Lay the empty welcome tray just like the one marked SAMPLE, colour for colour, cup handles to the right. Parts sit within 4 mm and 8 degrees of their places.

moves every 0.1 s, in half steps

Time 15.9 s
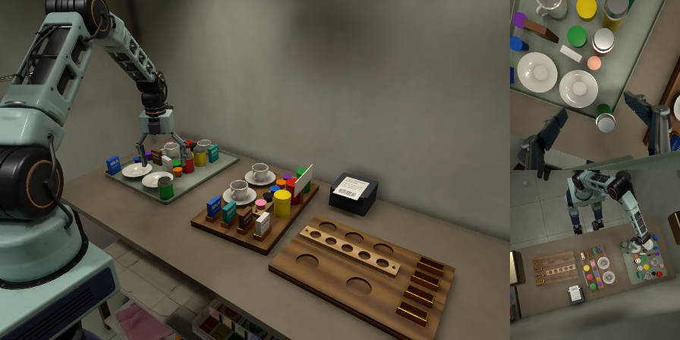C529 R417634511501600502600499501120e409513437

R449558533497494500500
R472554521
R487542510500498500500
R497524503
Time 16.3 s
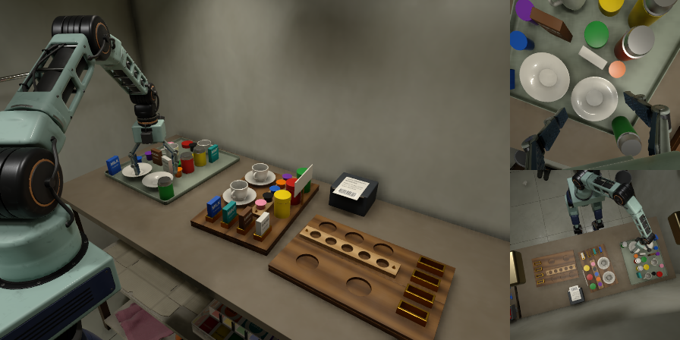C529 R409646516501600500600499505120e405524444

R501510498
hold
hold
hold
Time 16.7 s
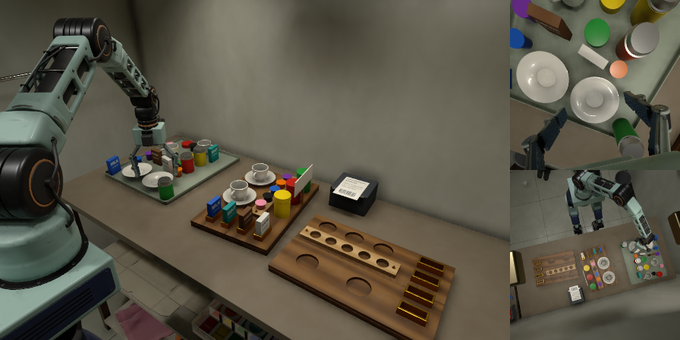C529 R409647516501600500600499505120e405525444

hold
R499512502
R499524502
R499524502
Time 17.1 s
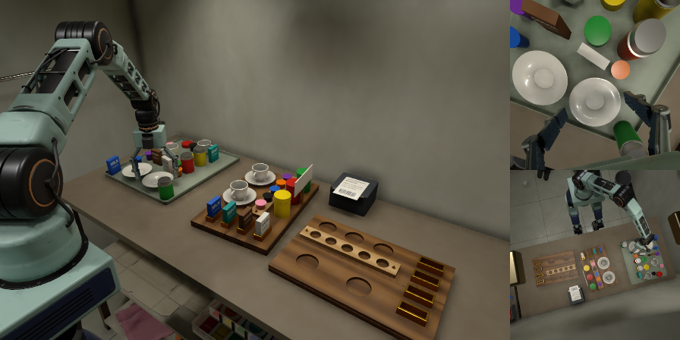C529 R409650516501600500600499505120e405527445

R500516500
R500508500
R500504500
hold
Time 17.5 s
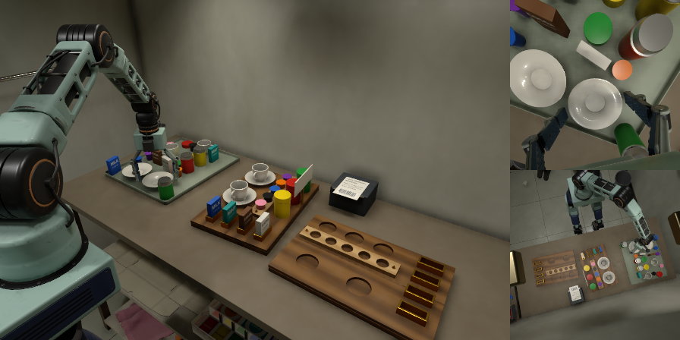C529 R409652516501600500600499505120e405528446

R500500500500498500486
hold
hold
hold
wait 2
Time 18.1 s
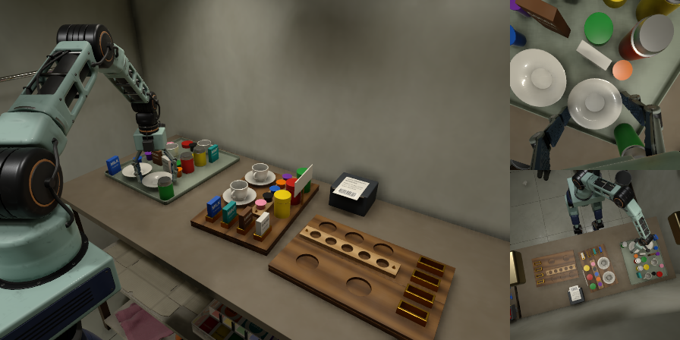C529 R409652516501600500600499506108e405528446

R500490500
R501474498
R505450497500502500500
R510432490500504500500
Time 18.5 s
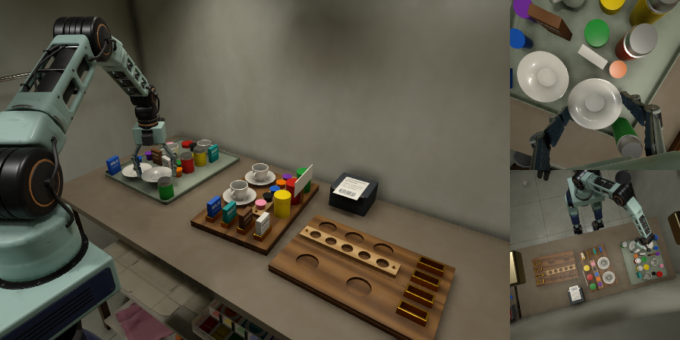C529 R409646516501600500600499505108e405524444

R523418478500506500500
R536414465500508500500
R552426452500510500500
R565442443500512500500
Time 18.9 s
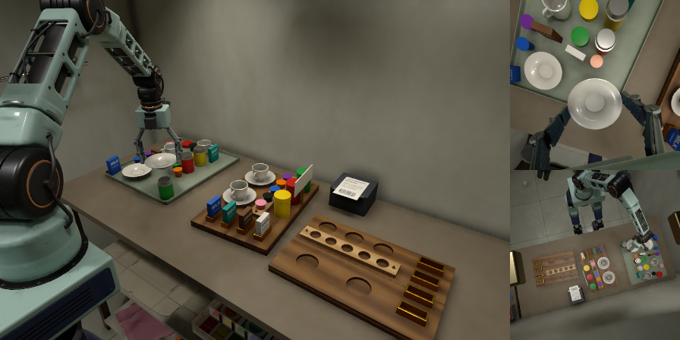C529 R419628507501600501600499498108e409510435

R573460436499516502500e521448455
R577474431497518500500e523458459
R580488431498516499500e528466463
R580496431498516499500
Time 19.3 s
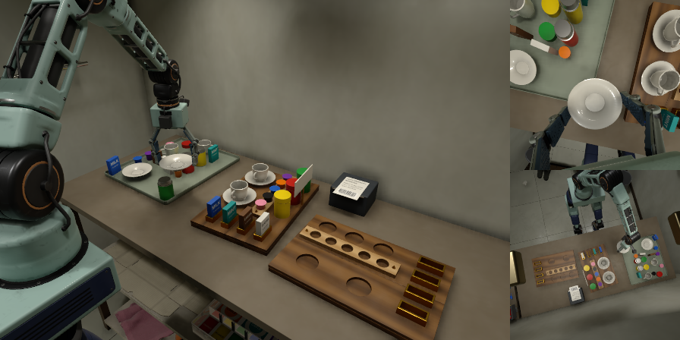C529 R436623492501600501599499486108e414499425

R581498430500518500500
R581500430499518502500
R581498430497516500500
R581500430498516499500
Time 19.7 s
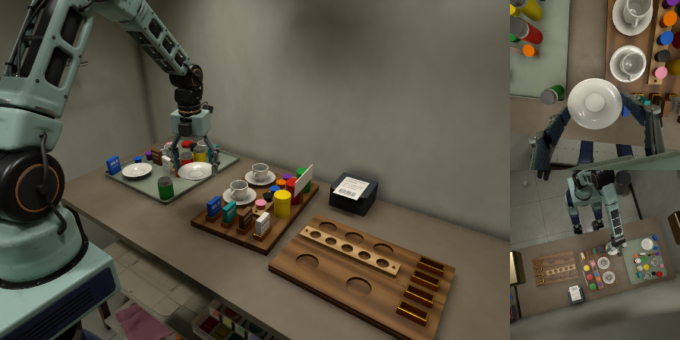C529 R454623476500600500596500473108e422495418

R578500430498518499500
R578498430500518500500
R580498431500516500500
R581500430498516499500
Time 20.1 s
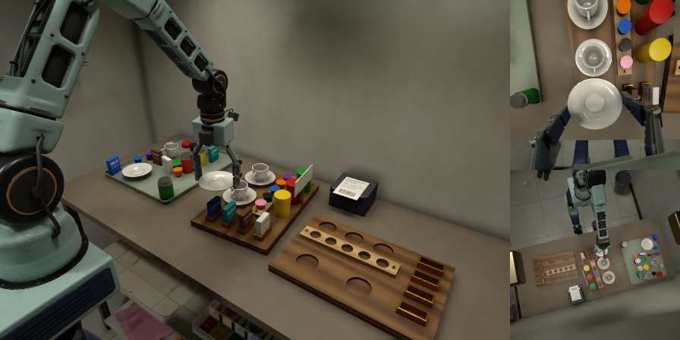C529 R471622461500600500592500461108e429492411

R581500430498518499500
R583500431498518499500
R583498431498516499500
R580498431500516500500
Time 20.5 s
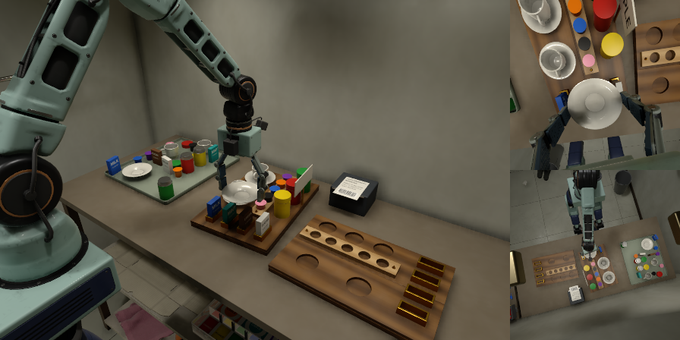C529 R487623447501600500587499450108e437492406

R581498430500518500500
R583500428500518500500
R581504430498516499500
R581508430498516499500
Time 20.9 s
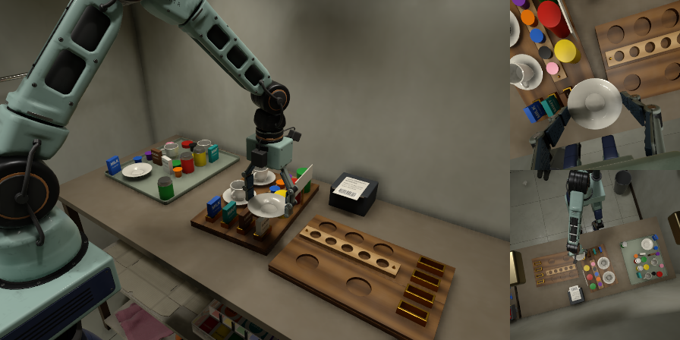C529 R507623429500600499579499438108e446494401

R579516433501516498500
R579526433501518498500
R575542437498516499500
R564560447498514499500
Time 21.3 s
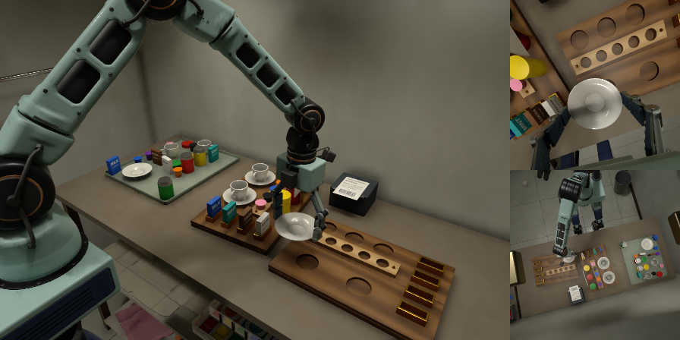C529 R523630415500600499571499429108e457501398

R545570464
R526568478501504498500
R512552492500504497500e524532509
R503534497e511522512
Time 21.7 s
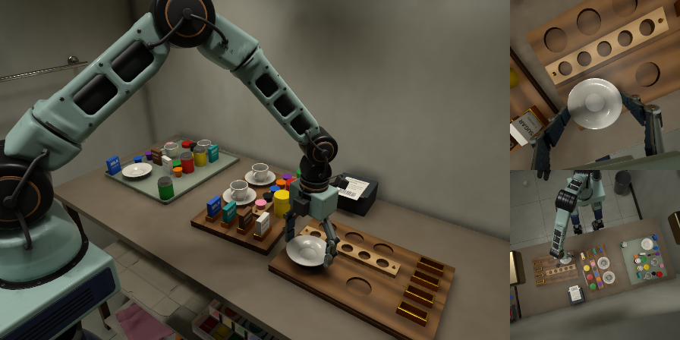C529 R528644411501600499568499427108e467510398

R499516502e504510508
Re502502501
hold
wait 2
R501504498
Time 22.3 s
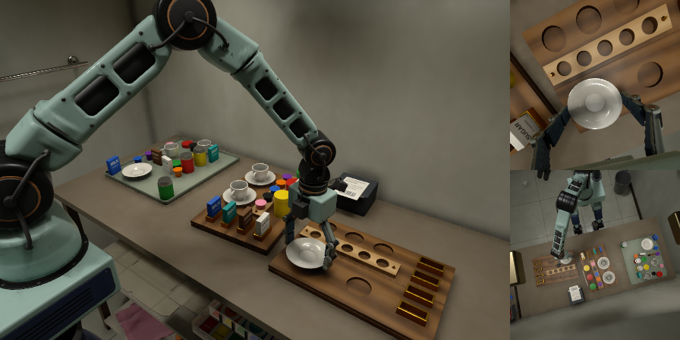C529 R528645411501600499568499427108e467511399

R501510498500498500500
R501516498
R500518500
R499512502
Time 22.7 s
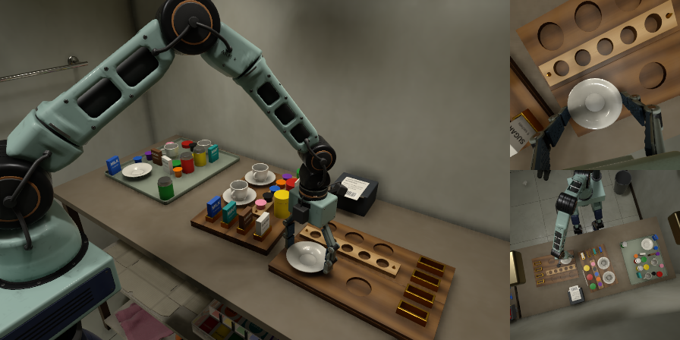C529 R528648411501600499569499427108e469513399

R499506502
R500502500
hold
hold
R500502500500500500509
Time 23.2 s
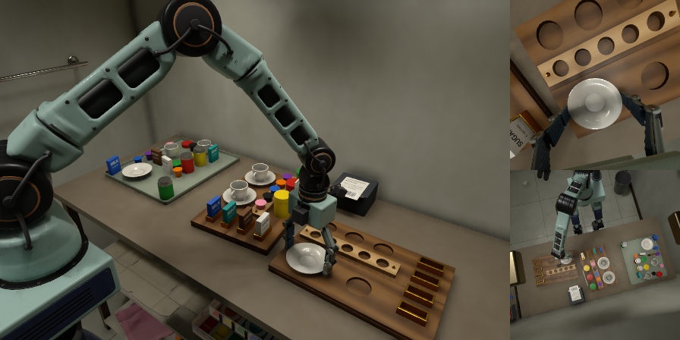C529 R528649411501600499569499427108e469514399

hold
hold
hold
R500498500
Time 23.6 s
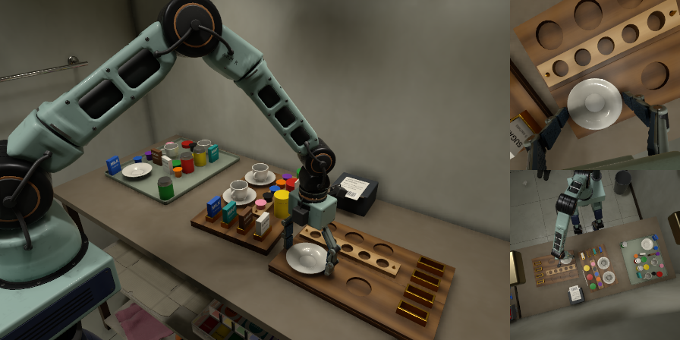C529 R528649411501600499569499427118e469514399

R500494500
R500482500
R500468500
R499446502
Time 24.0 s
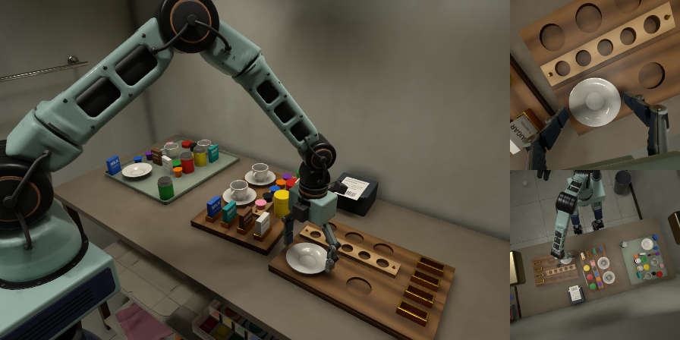C529 R528646411501600499569499427118e467512398

R499424502
R481424513500500500503
R454446537
R432472558
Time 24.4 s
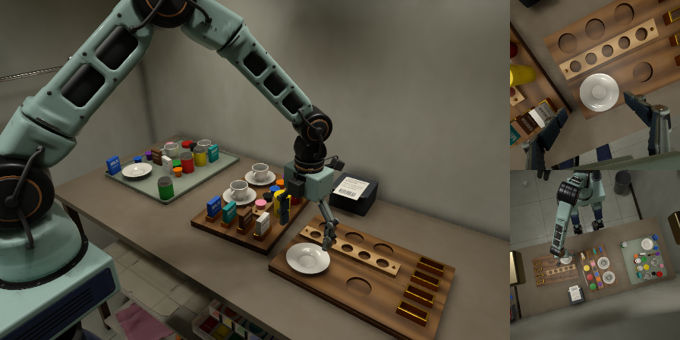C529 R524631414502600500568499427121e459502398

R421488567500500500500
R420496569
R420498569
R417500569502500501500e448486532
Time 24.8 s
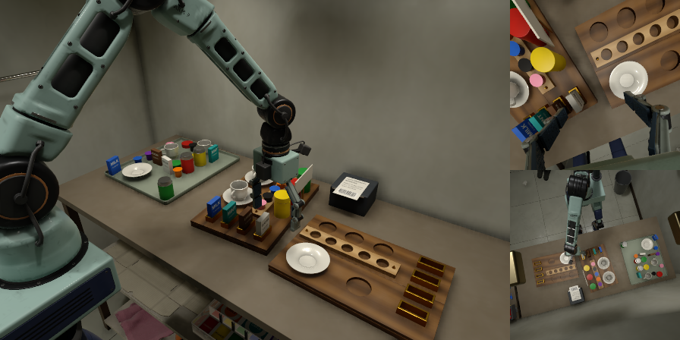C529 R507629430502600500568498427121e448497404

R417500569503500500500e449488531
R418500568
R419500570
R419500570
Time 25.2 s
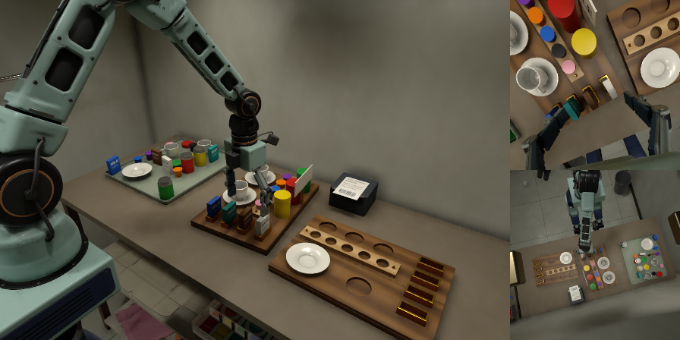C529 R489629445503600501568499427121e437495410

R417500569501500498500
R417500569
R417500569
R419502570502500501500
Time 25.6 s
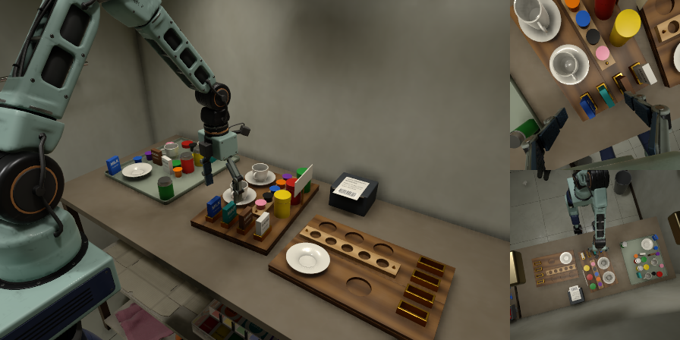C529 R471629460504600502568498427121e426494416

R420500569503500500500
R418500568
R417500569
R420500569
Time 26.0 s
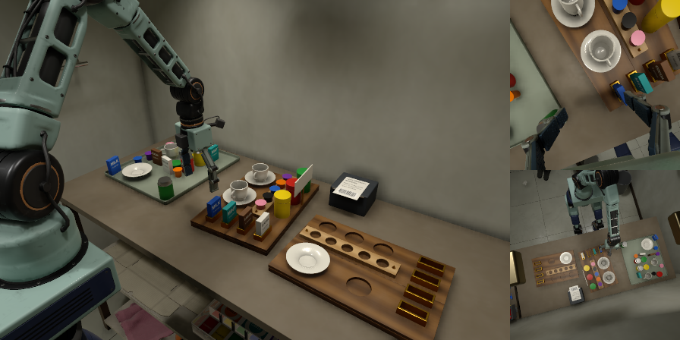C529 R453629476504600503568499427121e416496421

R420500569503500500500
R417500569
R420500569
R419500570501500498500
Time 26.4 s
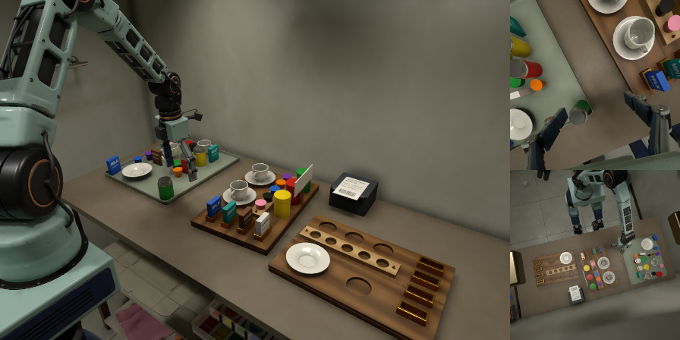C529 R436629491505600503568499427121e407501427

R419500570
R419500570e453532526
R421500567503500500500e456534526
R420502569e458538525
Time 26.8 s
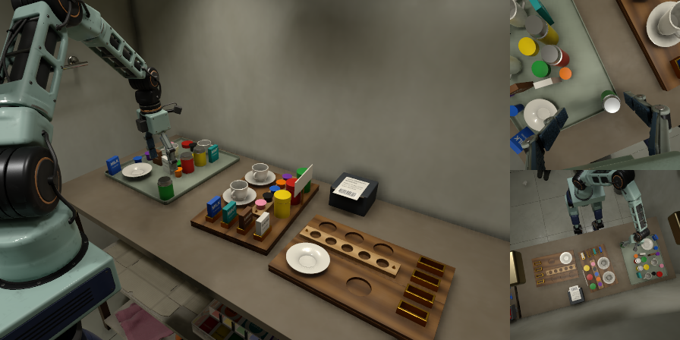C529 R418629506506600504568499427121e396508433

R420502569
R419506570503498500500
R420512569
R421522567503500500500
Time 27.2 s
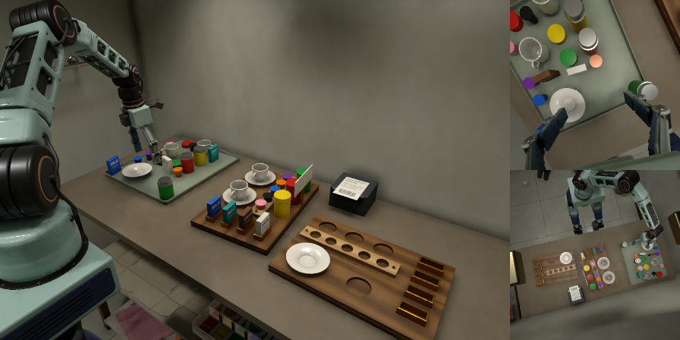C529 R400631521507600505568499427121e388519440

R425536565
R440548554503500500500
R457558540
R474554525
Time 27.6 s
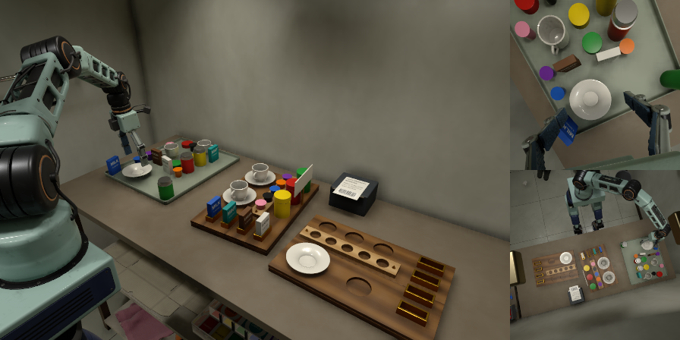C529 R387641533507600505568499427121e384538447

R490542512
R499524504
hold
hold
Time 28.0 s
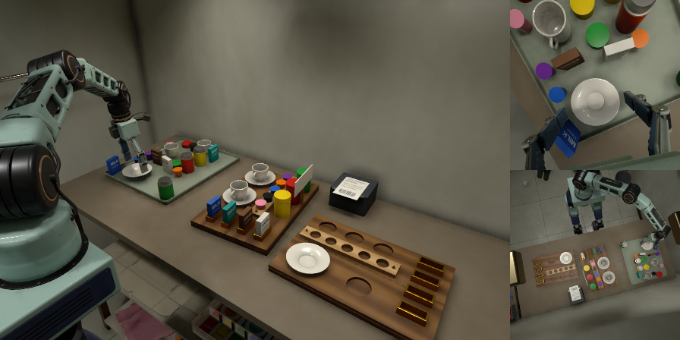C529 R385647534507600506568500427121e384543448

hold
R500500500
hold
hold
R500512500
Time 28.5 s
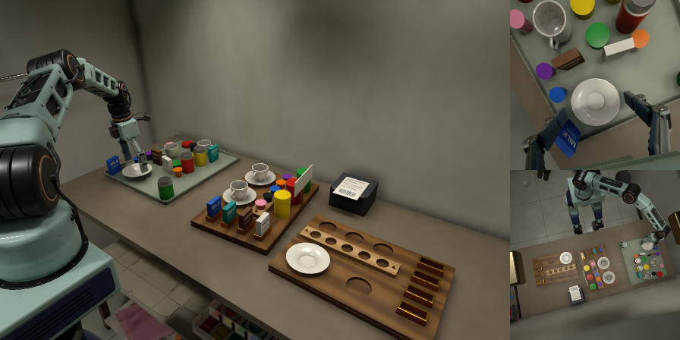C529 R385647534507600506568500427121e384543448

R498524499
R500526500
R500518500
R500510500
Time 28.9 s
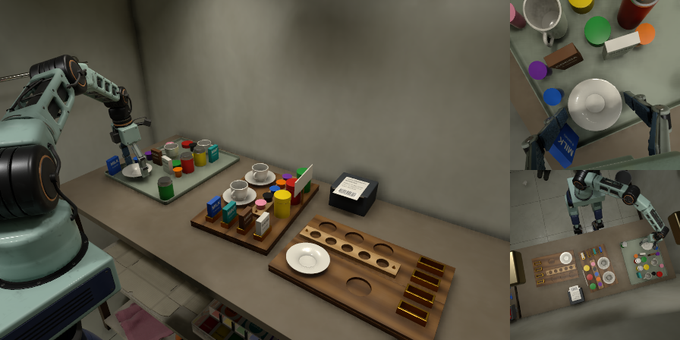C529 R385652534507600506568500427121e384546449

hold
hold
R500500500500500500486
hold
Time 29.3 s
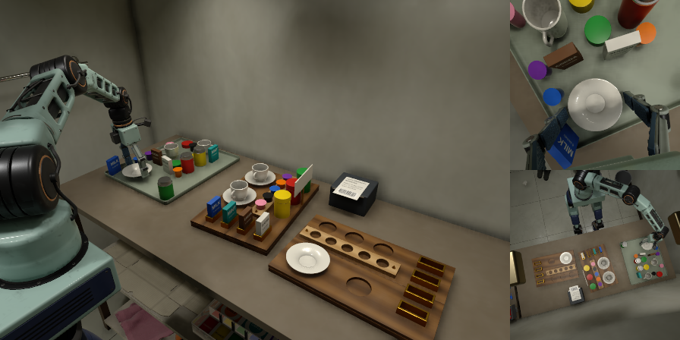C529 R385652534507600506568500427115e384546449

hold
hold
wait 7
R500488500
R501474498
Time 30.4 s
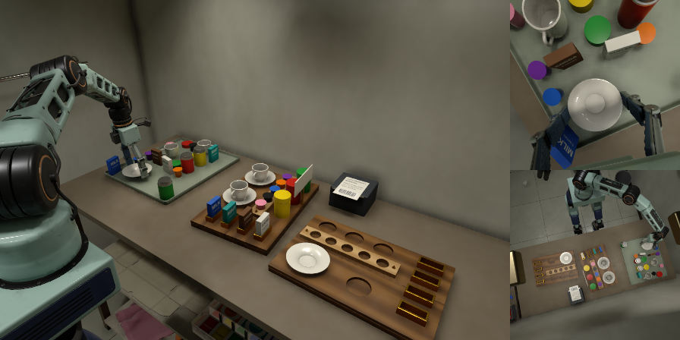C529 R385651534507600506568500427108e384546449

R504448495
R512430489
R525414479500498500500
R539414465
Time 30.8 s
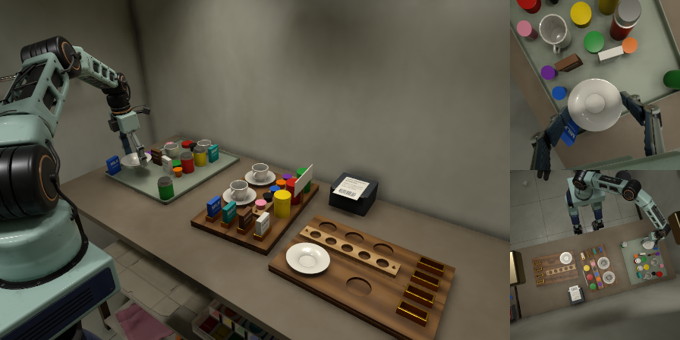C529 R388637532507600507569500427108e384533446

R556426451
R570442441498498499500
R577462434
R580476431498498499500e526436462
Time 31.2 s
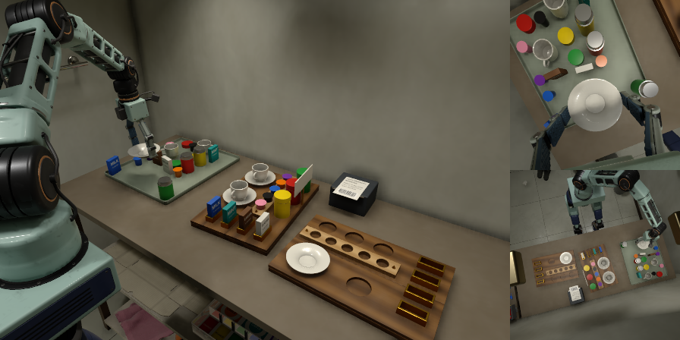C529 R402624520507600507570500428108e390514437

R583488428e529446464
R584494429498498499500e535454467
R587498429497496500500e538460469
R584500429
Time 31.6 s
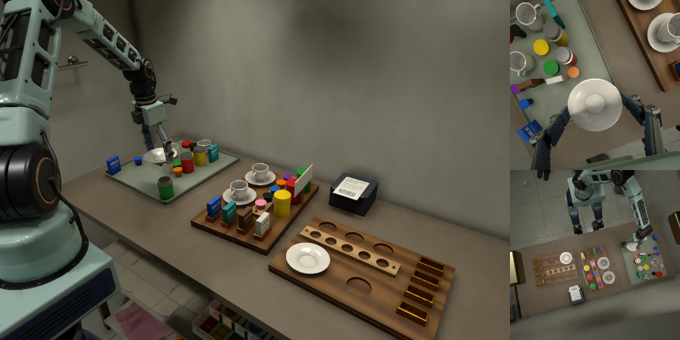C529 R420623504507600507571500430108e397503429

R584500429500498500500
R583500431500498500500
R584498429498498499500
R583498431498498499500
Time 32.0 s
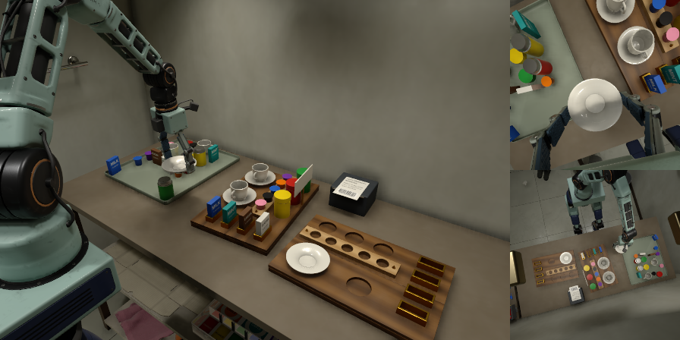C529 R439623489507600507572500431108e406496422

R583500431
R584500429498498499500
R584498429
R584498429498498499500
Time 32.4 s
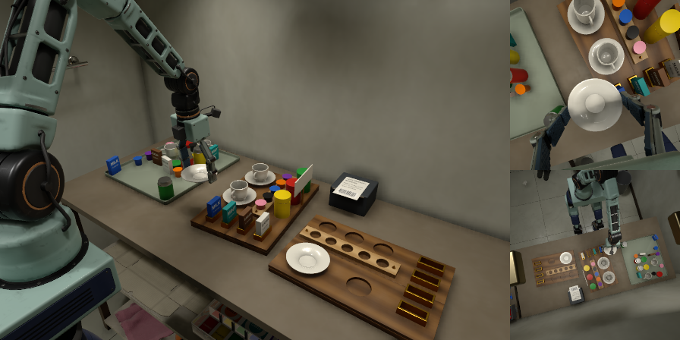C529 R457623473507600507574500432108e416492415

R587500429500498500500
R584500429500498500500
R583498431500498500500
R584500429498498499500
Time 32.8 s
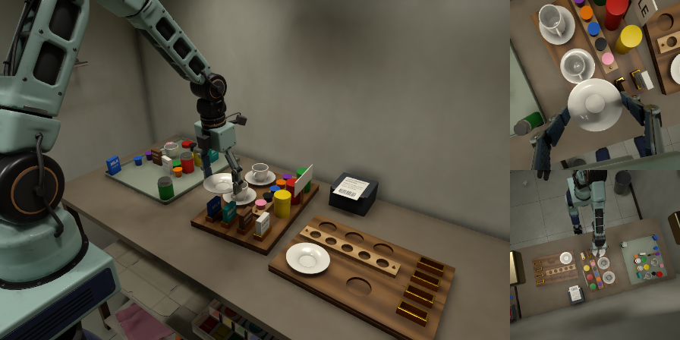C529 R475623458506600507575500434108e427490409

R586500431498498499500
R584500432498498499500
R584498429498498499500
R584500429500498500500
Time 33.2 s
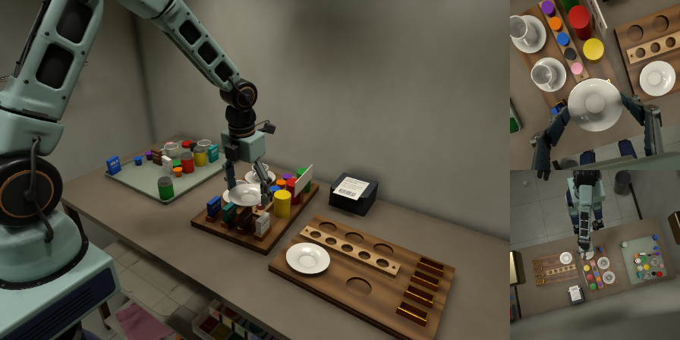C529 R494623442506600506576499435108e437490403

R584498432500498500500
R586498431498498499500
R584500429498498499500
R583500431
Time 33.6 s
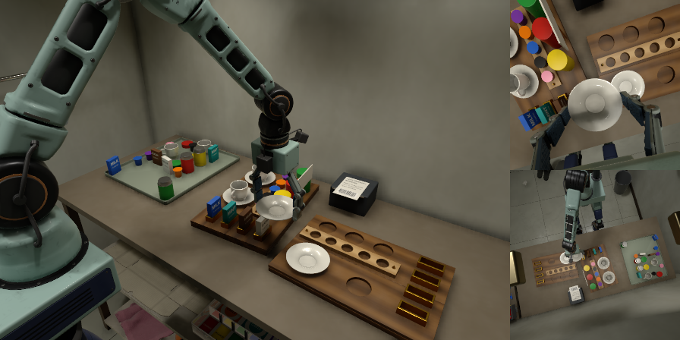C529 R512623427506600506577499436108e447493397

R586500431501498498500
R587498429501496498500e547524477
R584502429e548528480
R584506432498498499500e552532475
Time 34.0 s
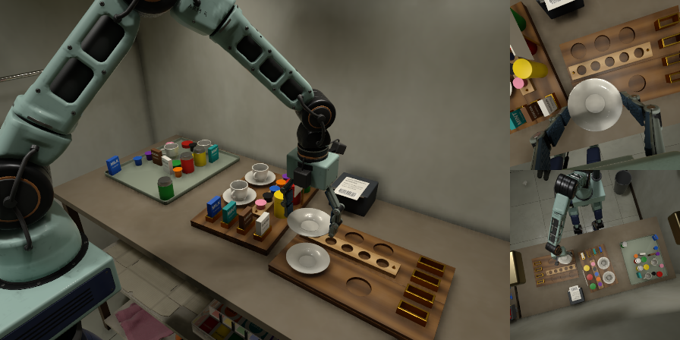C529 R531623411506600507578500438108e458499391

R583514431498498499500
R582524432
R575544440500498497500
R566560448
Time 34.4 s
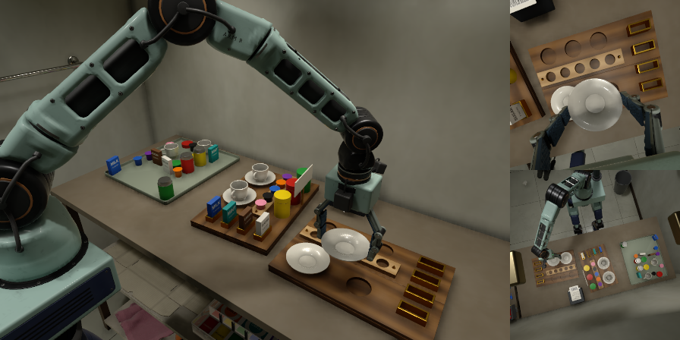C529 R548629396505600506580500439108e471509385

R546568463
R529568477
R515554491
R504536498
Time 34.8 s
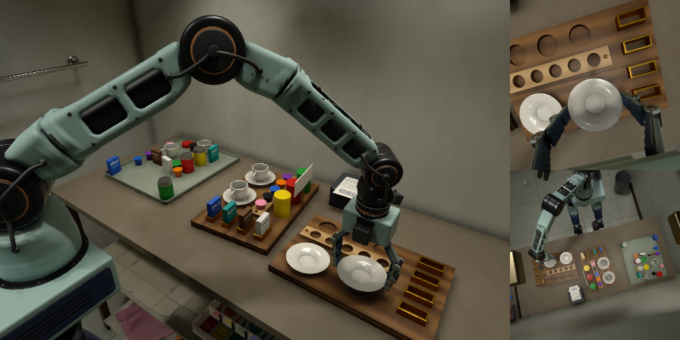C529 R555643390505600506580499440108e480521382

R500516500
hold
hold
R499498502
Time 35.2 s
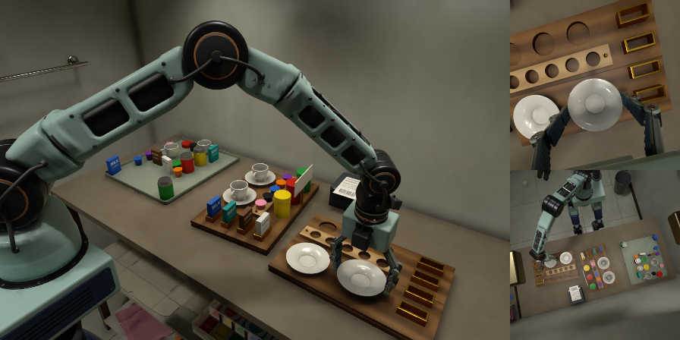C529 R555645390506600506580499440108e481522382

hold
hold
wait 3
R500504500
R500510500
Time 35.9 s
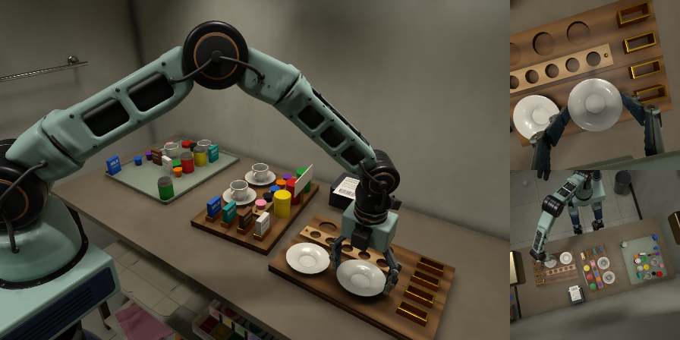C529 R555646390506600506580499440108e481522382

R500516500
R500518500
R498514499
R498508499
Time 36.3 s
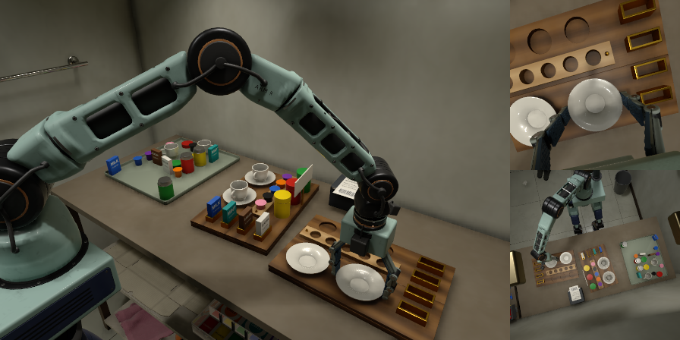C529 R555649390506600506580499440108e482524382

hold
R500500500
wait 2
R500500500500498500509
hold
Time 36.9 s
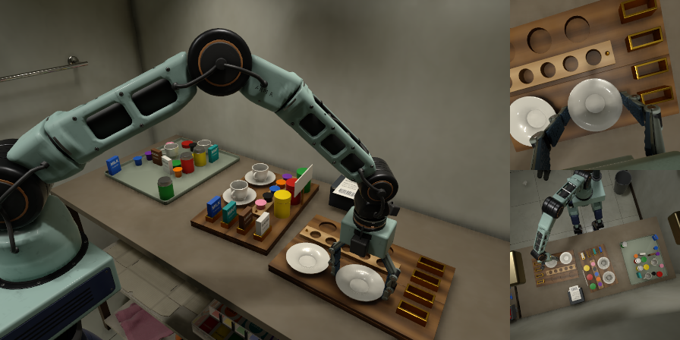C529 R555649390506600506580499440111e482524382

hold
hold
R500498500
R500494500
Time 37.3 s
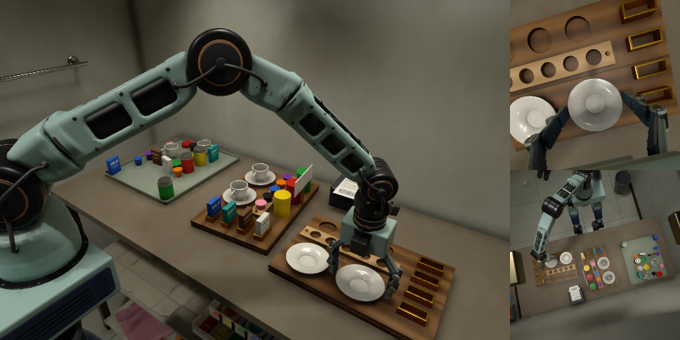C529 R555649390506600506580499440117e482524382

R499484502
R496468502
R488450508
R476430519
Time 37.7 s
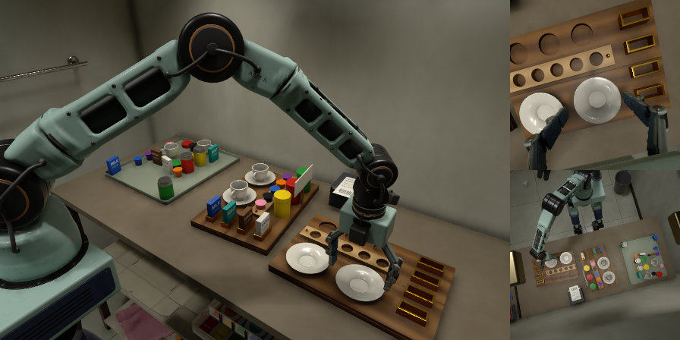C529 R553641391506600506580499440117e479519382

R455426536499500502460
R435438547499500502460
R423456559499500502460
R417470563497500503460
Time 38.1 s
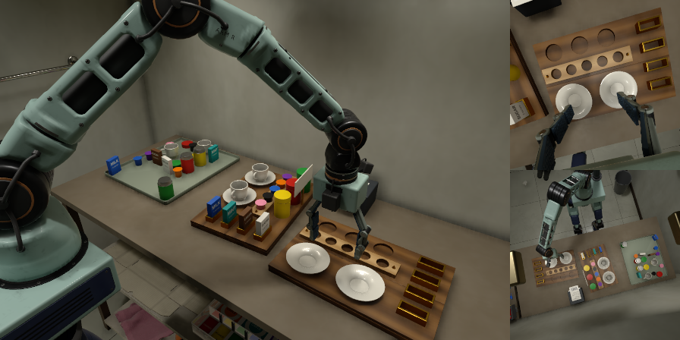C529 R539628403506600506580498440090e467505387

R413484565499500504460
R413494565499500504473e447470536
R413498565
R414498567499500502500
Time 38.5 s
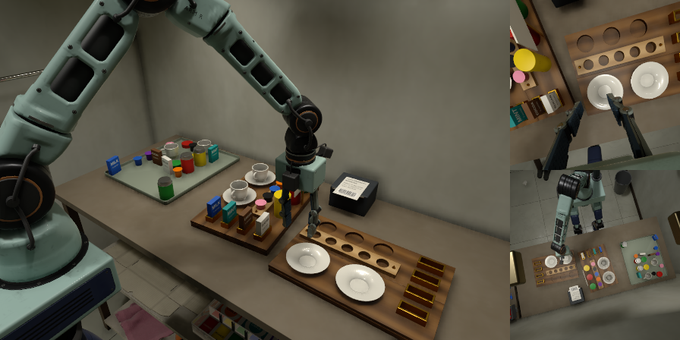C529 R520627417505600505580499440056e455498395

R413500565499500502500
R413500565
R413500565497500503500
R411500567
